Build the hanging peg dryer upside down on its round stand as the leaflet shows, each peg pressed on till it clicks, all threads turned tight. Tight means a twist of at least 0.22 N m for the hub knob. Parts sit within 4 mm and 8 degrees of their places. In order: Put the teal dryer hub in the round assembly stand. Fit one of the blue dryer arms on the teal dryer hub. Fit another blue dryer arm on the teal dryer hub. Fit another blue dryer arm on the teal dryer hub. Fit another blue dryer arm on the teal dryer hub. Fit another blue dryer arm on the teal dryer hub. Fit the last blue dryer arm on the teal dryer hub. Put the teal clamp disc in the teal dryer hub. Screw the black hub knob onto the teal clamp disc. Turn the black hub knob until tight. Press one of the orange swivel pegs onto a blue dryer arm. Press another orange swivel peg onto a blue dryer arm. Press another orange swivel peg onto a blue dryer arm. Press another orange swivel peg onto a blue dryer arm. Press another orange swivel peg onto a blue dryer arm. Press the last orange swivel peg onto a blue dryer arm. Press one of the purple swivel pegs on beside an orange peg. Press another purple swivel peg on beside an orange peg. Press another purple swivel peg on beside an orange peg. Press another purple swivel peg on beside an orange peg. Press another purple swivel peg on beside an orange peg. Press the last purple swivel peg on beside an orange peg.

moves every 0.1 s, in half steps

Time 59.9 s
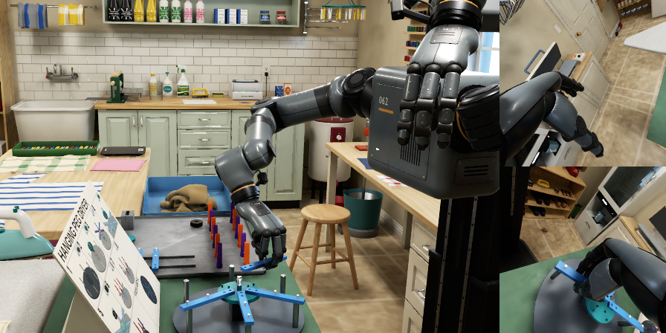C514 R511628535500600502565502424011t517532623i525559625m506560624r487542557e513561636 L555532429501600500546500589096t517513622i529394623m506393625r482393621e657501458

R516526482
R505510495
hold
hold
R500502500
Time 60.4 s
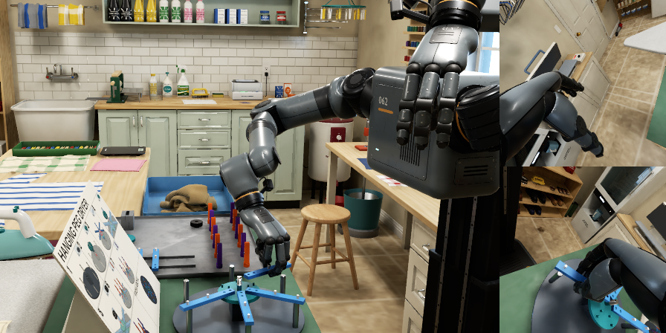C514 R512630534500600501563501422011t517532623i525559625m506560624r487542557e513563635 L555532429501600500546500589096t517513622i529394623m506393625r482393621e657501458

R500506498501500498500
R500510498503500497500
R498510499503500497500
R498510499503500495500
R500510500
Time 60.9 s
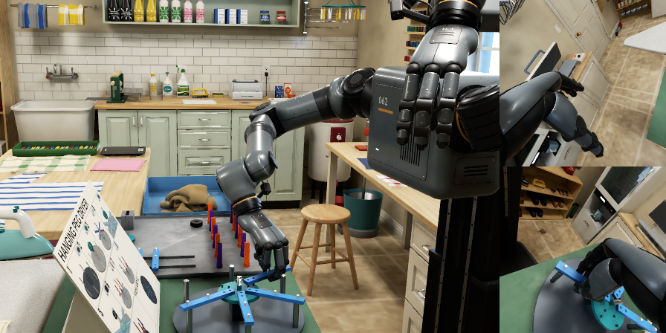C514 R512633534503600503563501422011t517532623i525559625m506560624r487542557e512565633 L555532429501600500546500589096t517513622i529394623m506393625r482393621e657501458

R500512500
R500512500
R500510500
R500506500
hold
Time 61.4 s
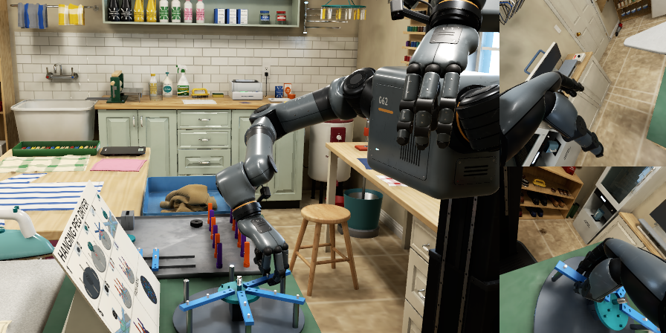C514 R512635534503600503563501422011t517532623i525559625m506559624r487542557e512566633 L555532429501600500546500589096t517513622i529394623m506393625r482393621e657501458

hold
Rt501509498i500495498m500496499
Rt501500500i500499500m500499500
Rt500499500i500501500m500501500
Rt500499500i500502500m500502500
Rt500499500i500502500m500503500
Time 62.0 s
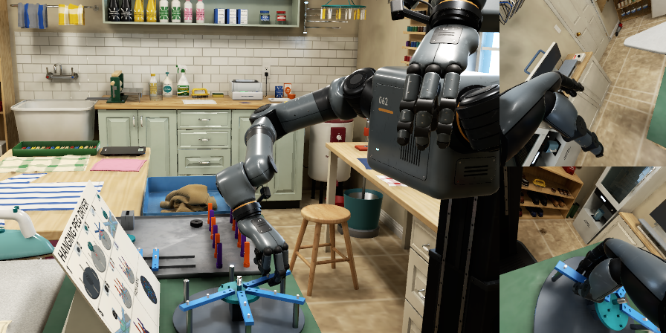C514 R512635534503600503563501422015t517530623i525561625m506561624r487542557e512566633 L555532429501600500546500589096t517513622i529394623m506393625r482393621e657501458

R500498500t500498500i500503500m500503500
R500476500t500495500i501506500m500504500r500499504
R497452505500504500500t500497500m500504500r500499505
R475444526500522500500r500499505
R450446551500542500500i500501500r500499505
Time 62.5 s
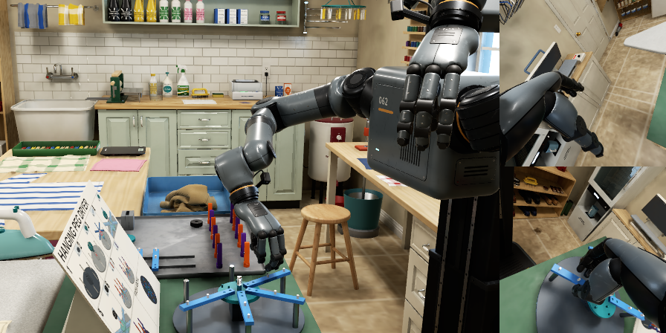C514 R508625537503600503554501416024t517526623i525567625m506567624r487541562e513561637 L555532428501600500546499589096t517513622i529394623m506393625r482393621e657501458

R430466570498554500500r500499504
R420486579499562502500r500500503
R416498578499566502500r500500502
R414504572499568502500e541456544
R411510566500570502500e532464531
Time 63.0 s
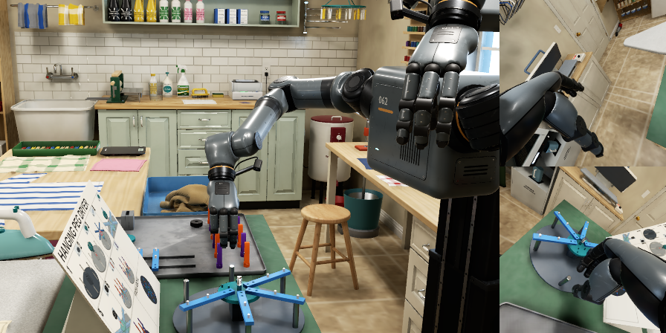C514 R486623557502600500495500400024t517526623i525567625m506567624r487540566e525548654 L555532429501600500546500589096t517513622i529394623m506393625r482393621e657501458

R412514562500568502500
R413516556499568502500
R410518552499570502500
R407522549501570504500
R403524544501570504500
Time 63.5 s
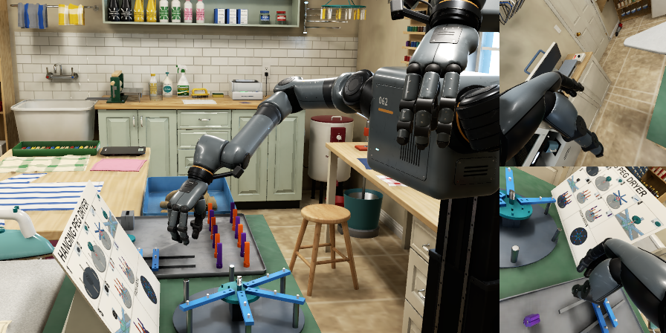C514 R461628572500600499435500424024t517526623i525567625m506567624r487540567e530549657 L555532429501600500546500589096t517513622i529394623m506393625r482393621e657501458

R397528541501570504500
R396532539503568503500
R400540536502564501500
R408542530500556502500
R431544521503544503500
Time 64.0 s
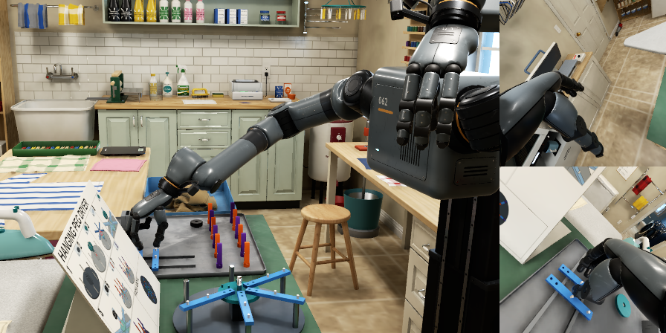C514 R435637581499600500404499472024t517526623i525567625m506567624r487540567e525566648 L555532429501600500546500589096t517513622i529394623m506393625r482393621e657501458

R455540511503530503500
R481524505502514501500
hold
hold
hold
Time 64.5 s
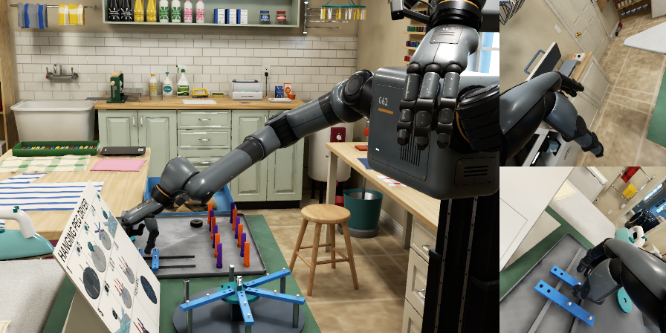C514 R431641582498600502402499481024t517526623i525567625m506567624r487540567e523572643 L555532429501600500546500589096t517513622i529394623m506393625r482393621e657501458

R500510498
R500518498
R500528500
R502532500
R502522500
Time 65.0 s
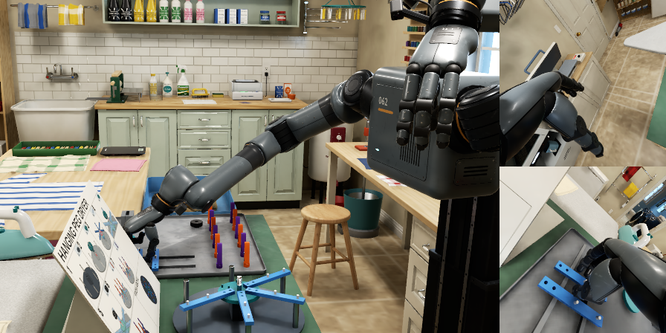C514 R431647582499600502402499481024t517526623i525567625m506567624r487540567e524575641 L555532429501600500546500589096t517513622i529394623m506393625r482393621e657501458

hold
R500500500
hold
Rt500502500i500497500m500498500
Rt500505500i499494500m500496500
Rm500496500
Rt500504500i499494500m500496500
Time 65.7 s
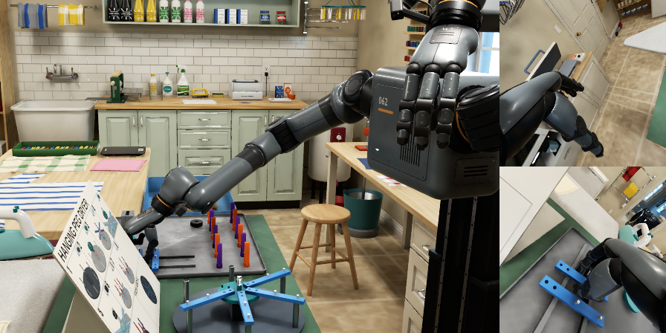C514 R431648582498600502402499481016t517530623i525562625m506563624r487540567e524575641 L555532429501600500546500589096t517513622i529394623m506393625r482393621e657501458

Rt500504500i499494500m500496500
Rt500499500i500499499m500496500
Ri500500499m500498500
Rt501508498i500495498m500498499r500500499
Rt502517495i499490497m500496497r500500497
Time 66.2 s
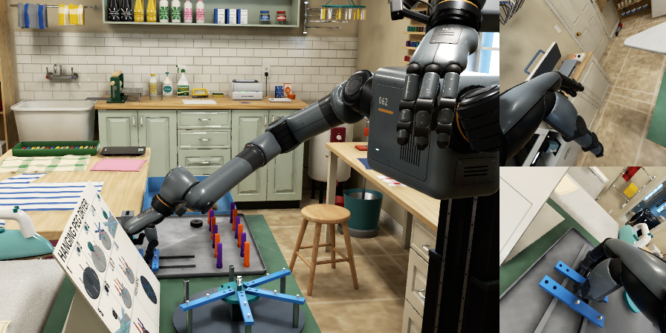C514 R431648582498600502402499481013t517531624i525559624m506560624r487540566e524575641 L555532429501600500546500589096t517513622i529394623m506393625r482393621e657501458

Rt502522493i499488497m500493496
R500496500r500500497
R504474499500498500500t502519494r500500497
R513450495500492500500r500500497
R540438486500482500500r500500497
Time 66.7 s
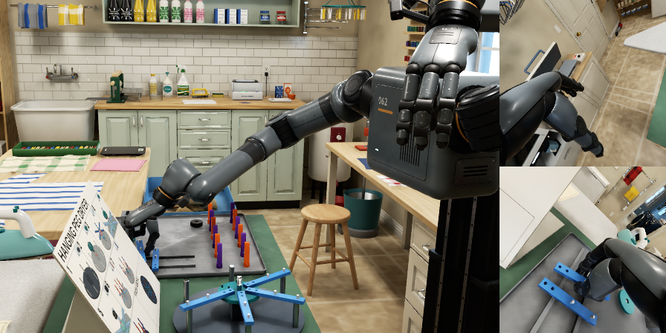C514 R433641581498600502403499476011t516532623i525559625m506560624r487540561e524573643 L555532429501600500546500589096t517513622i529394623m506393625r482393621e657501458

R569438477500474500500e520448549
R587448469500468500500r500501497
R594460463500464498500
R590468456500462498500
R584474449501462498500t503519493r500501499
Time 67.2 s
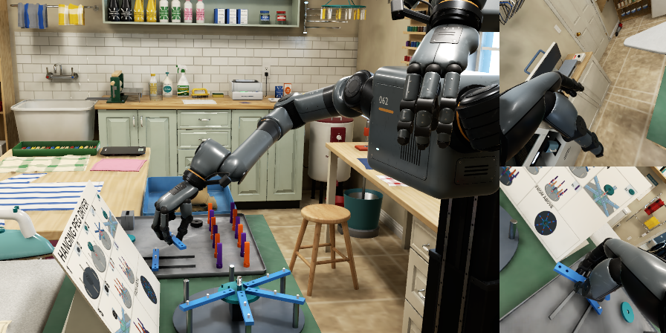C514 R456628572497600501415498447011t516532623i525559625m506560624r487541558e530561655 L555532429501600500546500589096t517513622i529394623m506393625r482393621e657501458

R578480440501462498500
R570482432500462498500
R562484422500462498500
R551488414500462498500t504518494i499488495m500493497r500501499
R541494406500462498500
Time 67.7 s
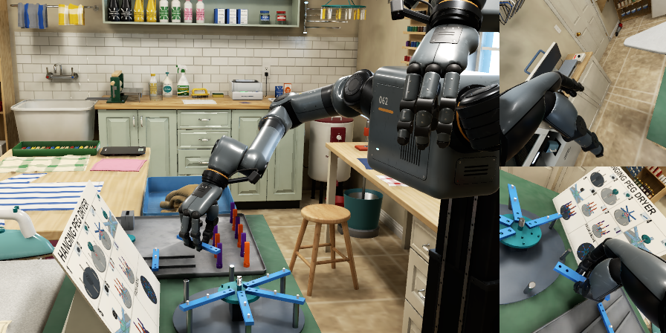C514 R473624551498600501439499421011t517532623i525559625m506560624r486542557e527560652 L555532429501600500546500589096t517513622i529394623m506393625r482393621e657501458

R531498398500464498500
R523504396500466500500e447524434
R518512401500468500500e453524431
R511524427500478500500
R508534455500486500500
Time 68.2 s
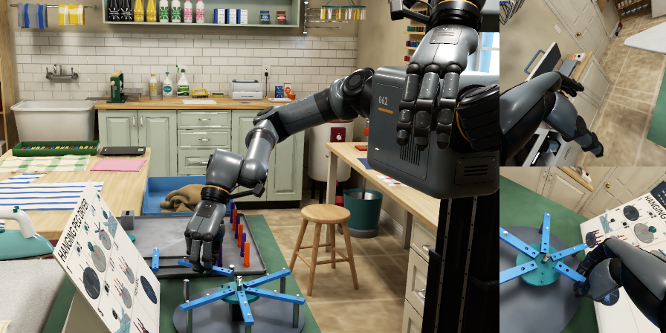C514 R479628527499600501463501407011t517532623i525559625m506560624r486543556e515568635 L555532428501600500546500589096t517513622i529394623m506393625r482393621e657501458

R504524481
R501506498498498500500
hold
hold
R500500498
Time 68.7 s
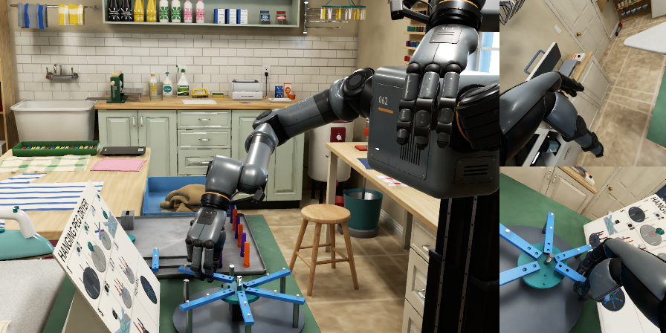C514 R479630526498600501465500407011t517532623i525559625m506560624r486543556e515570633 L555532429501600500546500589096t517513622i529394623m506393625r482393621e657501458

R498504500499502496500
R499510502499504494500
R499510502499504494500
R499510502499504494500
R499510502
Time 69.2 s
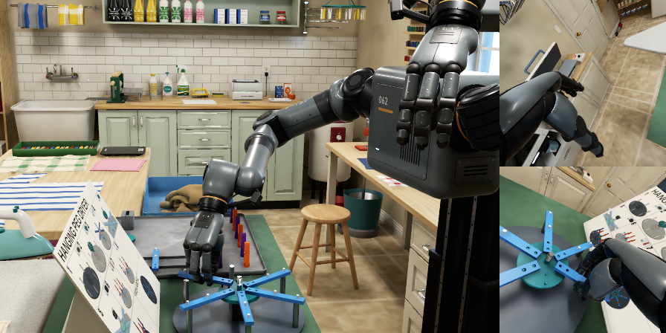C514 R479633526503600500462501408011t517532623i525559625m506560624r486543556e515570633 L555532429501600500546500589096t517513622i529394623m506393625r482393621e657501458

R500512500
R500512500
R500512500
R500500500
hold
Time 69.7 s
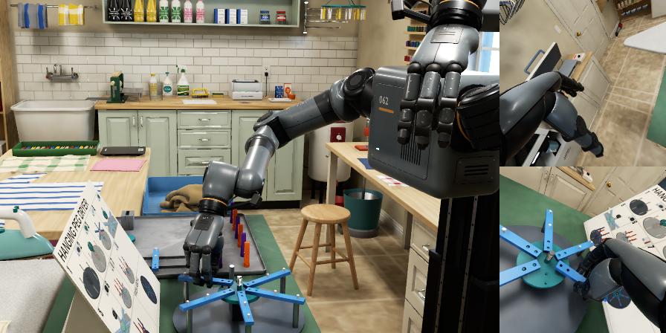C514 R479633526503600499462501408011t517532623i525558625m506560624r486543556e515571632 L555532429501600500546500589096t517513622i529394623m506393625r482393621e657501458

R500500500
hold
hold
hold
R500496502
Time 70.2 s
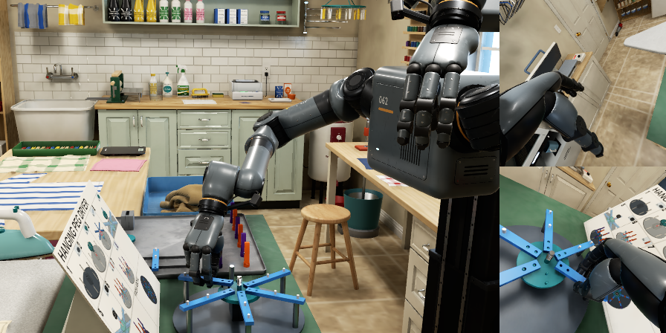C514 R479633526503600500462501408011t517532623i525559625m506560624r486543556e515571633 L555532429501600500546500589096t517513622i529394623m506393625r482393621e657501458

R500492500
R500494500t502519494i499488496m500494498
hold
hold
hold
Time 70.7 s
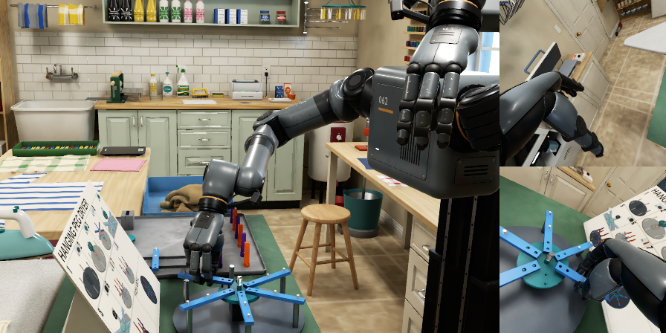C514 R479633526503600500462501408011t516532623i525559625m506560624r486543556e515571633 L555532429501600500546500589096t517513622i529394623m506393625r482393621e657501458

hold
R500500498500500502500
R499504496501502504500
R500508498
R500512500
R500512500
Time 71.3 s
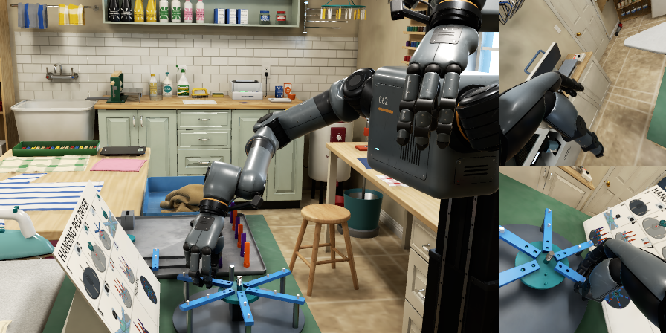C514 R479634526502600500461501408011t516532623i525559625m506560624r486543556e516572632 L555532429501600500546500589096t517513622i529394623m506393625r482393621e657501458

R500508500
hold
hold
Rt502509498i499493498m500497499
Rt501500500i500499500m500499500
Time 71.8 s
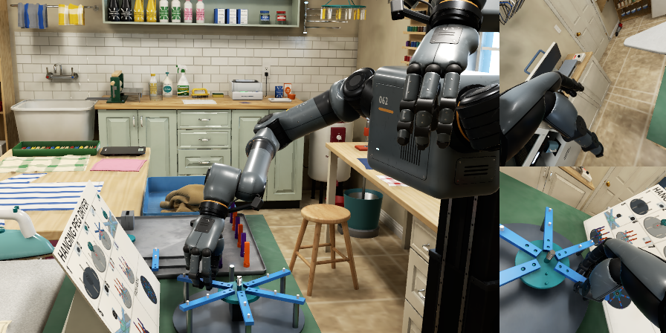C514 R479635525501600500461500408012t516531624i525559625m506560624r486543556e516572632 L555532429501600500546500589096t517513622i529394623m506393625r482393621e657501458

Rt500499500i500501500m500501500
Rt500499500i500502500m500502500
Rt500499500i500503500m500503500
R500498502t500498500i500503500m500503500
R500474502t500495500i501507500m500505500r500499504
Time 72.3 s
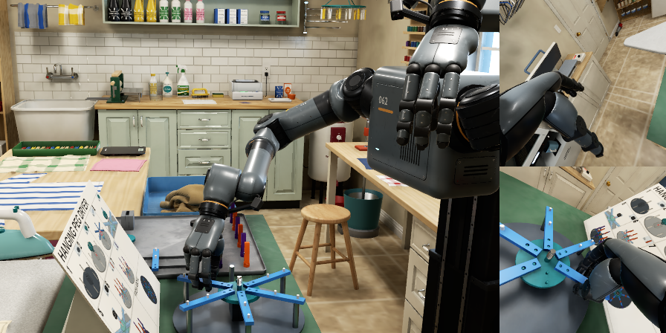C514 R479635526502600500461501408018t516529624i525563625m506564624r486543556e516572632 L555532429501600500546500589096t517513622i529394623m506393625r482393621e657501458

R496448507500504500500t500497500i501505500r500499505
R475448543500518500500r500499505
R453466581500534502500r500499505
R445488606500544502500t501500500r500499505
R445502616500550500500r500499504
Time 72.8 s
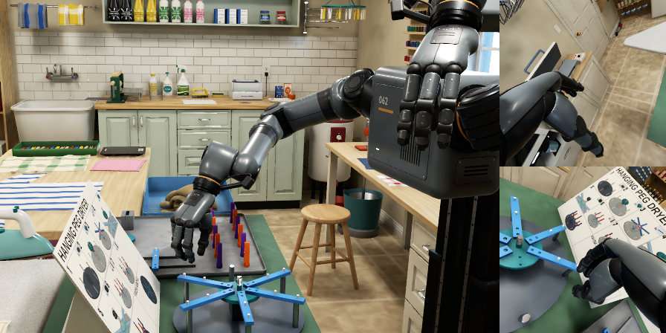C514 R468625544501600500437500422025t517526624i525567625m506567624r487541565e520566643 L555532429501600500546500589096t517513622i529394623m506393625r482393621e657501458

R450514619500554500500
R452520618500556502500e544484547
R452528616501556504500
R450532609503552503500
R437540597502550501500
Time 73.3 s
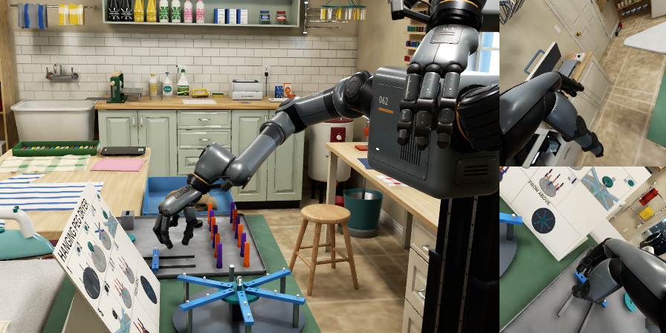C514 R454632575499600500407499463025t517526624i525567625m506567624r487540566e531563654 L555532429501600500546500589096t517513622i529394623m506393625r482393621e657501458

R425546575500544502500
R434548542502534501500
R448540514502524500500
R471524501500512500500
hold
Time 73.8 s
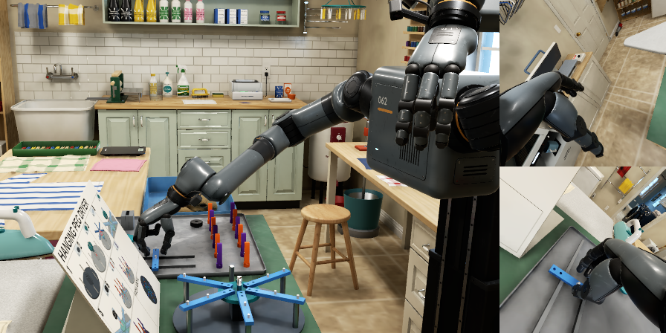C514 R441642583499600501401499486025t517526624i525567625m506567624r487540566e529572648 L555532428501600500546500589096t517513622i529394623m506393625r482393621e657501458

hold
hold
hold
hold
R500508498
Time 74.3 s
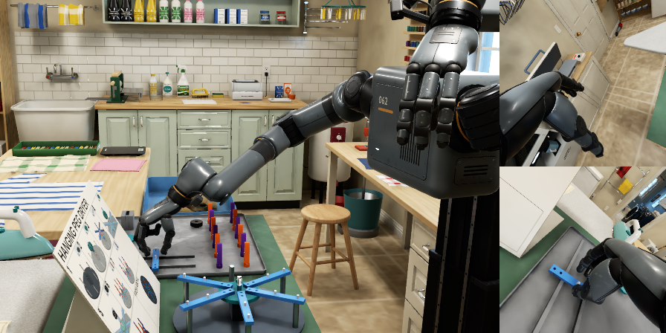C514 R441642583498600501401499486025t517526624i525567625m506567624r487540566e529572648 L555532429501600500546500589096t517513622i529394623m506393625r482393621e657501458

R500516498
R500526500
R500532500
R500524500
hold
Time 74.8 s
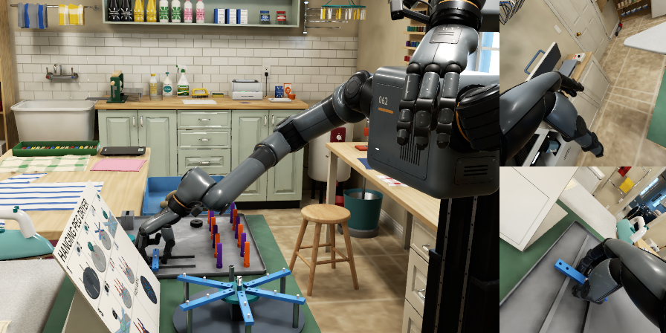C514 R441648583499600501401499486025t517526624i525567625m506567624r487540566e530576646 L555532429501600500546500589096t517513622i529394623m506393625r482393621e657501458

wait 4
R499498502
hold
hold
hold
Rt500505500i499493499m500495500
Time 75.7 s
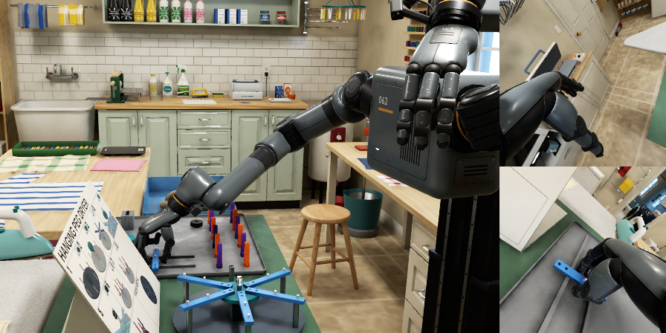C514 R441648583498600501401499486025t517526624i525567625m506567624r487540566e530576646 L555532429501600500546500589096t517513622i529394623m506393625r482393621e657501458

hold
Rt500505500i499494500m500495500
Rt500505500i500496500m500495500
Rt499500500i500501500m500495500
Rt500501500i500499500m500499500
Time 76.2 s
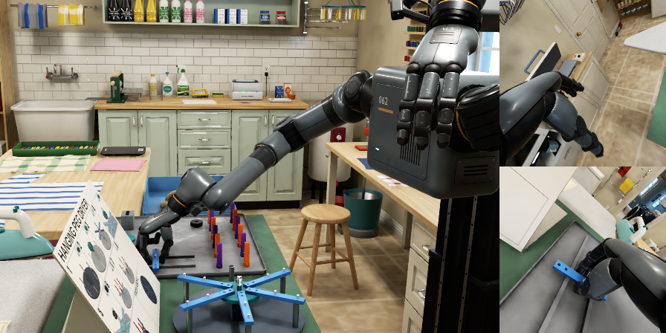C514 R441648583498600501401499486014t517531624i525561625m506561625r487540566e530576646 L555532429501600500546500589096t517513622i529394623m506393625r482393621e657501458

Rt501509497i500495498m500498498
Rt502517495i499491498m500495497r500500497
Rt502521493i499489497m500492496
Ri499489496r500500497
R502488500m500491496r500500497
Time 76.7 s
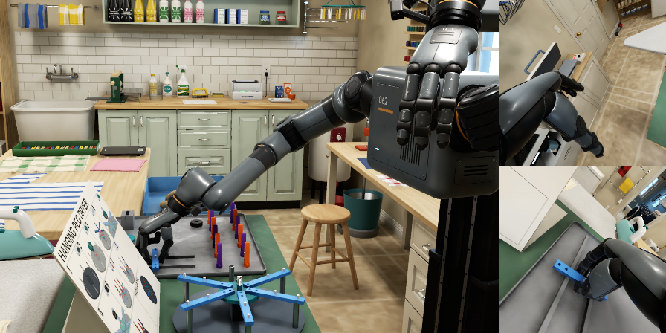C514 R441648583498600501401499486011t516533623i525560625m506561624r487540563e530576646 L555532429501600500546500589096t517513622i529394623m506393625r482393621e657501458

R505466497i499489496e496478511
R520450481r500500497
R544448461
R563454444r500501497
R570462438502498500500
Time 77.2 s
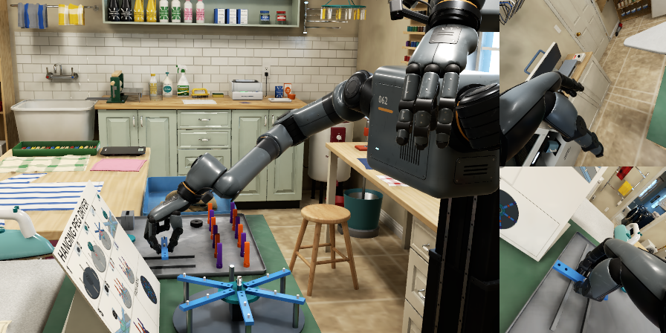C514 R449636576498600501401498486011t516533623i525559625m506560624r487541559e531572649 L555532429501600500546500589096t517513622i529394623m506393625r482393621e657501458

R571470436
R573476433t503519493r500501498e497516488
R574480433500500498500e494518483
R573482433e492524477
R573484433
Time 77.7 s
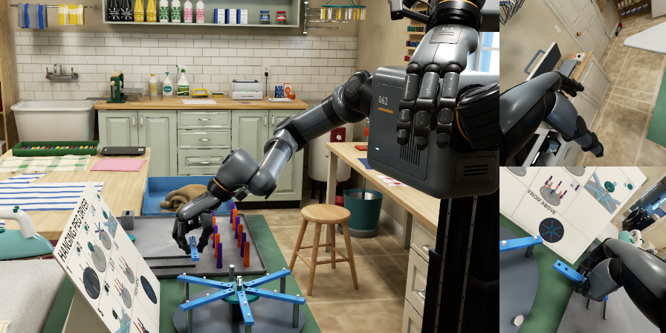C514 R469629558498600501401498485011t517533623i525560625m506560624r486542556e530577645 L555532429501600500546500589096t517513622i529394623m506393625r482393621e657501458

R574486431500498498500
R574490431
R574496433
R562506442
R544518459e498524467
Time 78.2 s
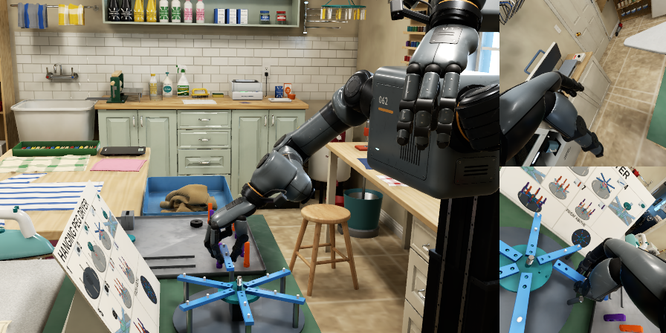C514 R489627540498600501401499484011t517533623i525560625m506560624r486542556e529587634 L555532429501600500546500589096t517513622i529394623m506393625r482393621e657501458

R524520478e500512484
R510512491e501504494
hold
hold
hold
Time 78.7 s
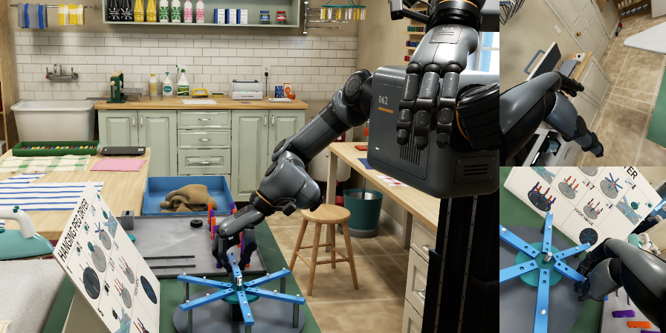C514 R492630537499600501401499484011t517533623i525560625m506560624r486542556e529589631 L555532429501600500546500589096t517513622i529394623m506393625r482393621e657501458

R499502502
R499506502498502499500
R499510502496504499500
R500512502
R500512502498502500500
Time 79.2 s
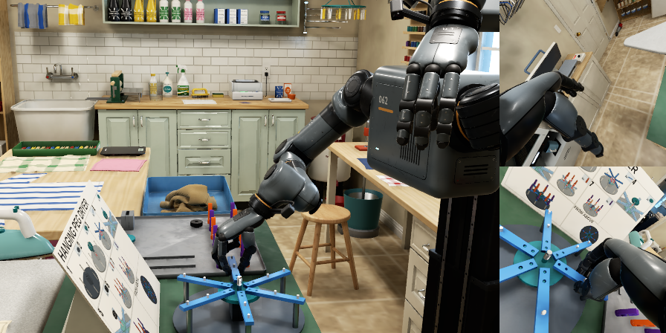C514 R492633538499600499401499486011t517533623i525560625m506560624r486542556e530589632 L555532429501600500546500589096t517513622i529394623m506393625r482393621e657501458

R500510500
R500510500
R500510500
R500506500
hold
R500502500
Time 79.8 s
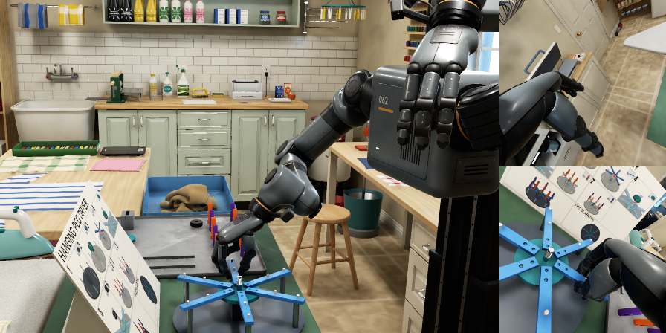C514 R492634538499600498401499487011t517533623i525559625m506560624r486542556e531590632 L555532429501600500546500589096t517513622i529394623m506393625r482393621e657501458

hold
Rt502513496i499492497m500494498
Rt501503499i500498499m500499499
Rt500499500i500501500m500501500
Rt500499500i500502500m500502500
R500502500500498500500t500499500i500502500m500502500
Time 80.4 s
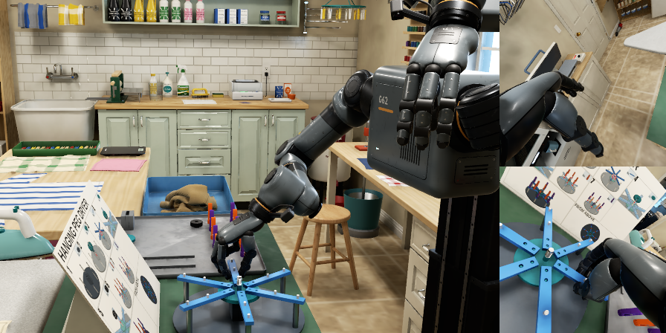C514 R492635538499600498401499487014t517531623i525561625m506562624r486542556e531590632 L555532429501600500546500589096t517513622i529394623m506393625r482393621e657501458

Rt500498500i500503500m500503500
R500492500t500493500i501508500m500506500r500499502
R500470500t500488500i501513500m500512500r500499505
R486452503500502500500t500484500i501516500m500516501r500498506
R451454512500504500500t500483500i502517500m500518501r500499506
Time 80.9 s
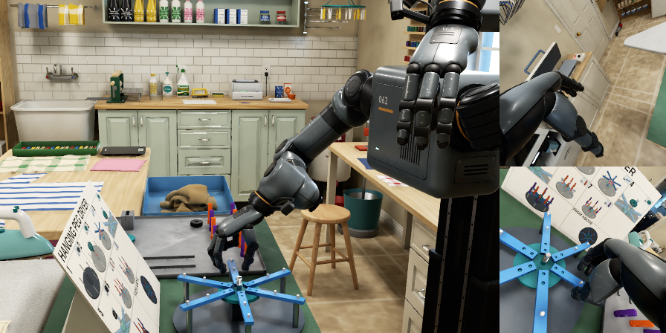C514 R491629538499600498401499486039t517519623i526574625m506574624r487541561e530589632 L555532429501600500546500589096t517513622i529394623m506393625r482393621e657501458

R424468526500504500500t500482500i502517500m500518500r500499505e476472512
R414484545500504500500t500482500i502517500m500518500r500500504e484466526
R418492561500506500500t501484500i502517500m500518500e496466534
R426498571500508500500t500488499i501509500m500512500e505468540
R432502578500506502500i501505499e510468541
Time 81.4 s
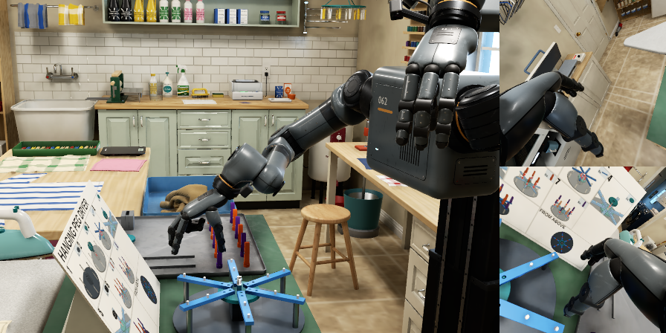C514 R470625551500600499400499492092t517493624i529602625m506602625r487540566e527580639 L555532429501600500546500589096t517513622i529394623m506393625r482393621e657501458

R437504581502506501500e514468540
R437504583500508502500t500499500e515470536
R438508585500508502500e514472534
R438510585500508500500e511474528
R442512584500508500500e509476522
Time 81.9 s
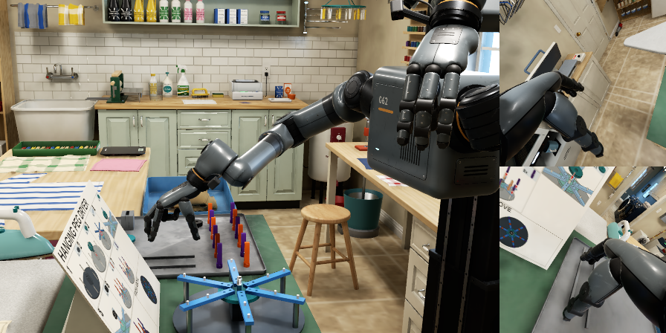C514 R452627573499600500400499498094t517491623i528598626m506603625r487540566e530572649 L555532429501600500546500589096t517513622i529394623m506393625r482393621e657501458

R440512584502508501500
R439512582502508501500
R441514580500508502500
R437518581500508502500
R437520579500506500500
